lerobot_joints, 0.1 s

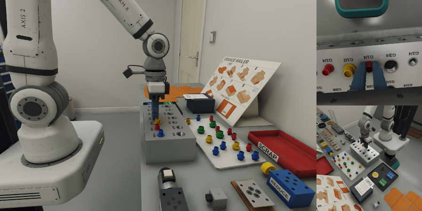R joints -9 2 136 0 43 7, 384 52 894, 0 0 -100, -3 100 0, 12. Torso joints 395. Base. Camera 350 -456 1114, 8 94 -34, 100 -8 1
{"j1.pos": -9.1, "j2.pos": 1.8, "j3.pos": 135.5, "j4.pos": 0.0, "j5.pos": 42.8, "j6.pos": 7.3, "grip.pos": 10, "t1.pos": 395.0, "forward.pos": 0.0, "left.pos": 0.0, "turn_left.pos": 0.0}

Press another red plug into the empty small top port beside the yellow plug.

{"j1.pos": -9.0, "j2.pos": 2.1, "j3.pos": 135.3, "j4.pos": 0.3, "j5.pos": 43.1, "j6.pos": 6.9, "grip.pos": 20, "t1.pos": 394.8, "forward.pos": 0.0, "left.pos": 0.0, "turn_left.pos": 0.0}
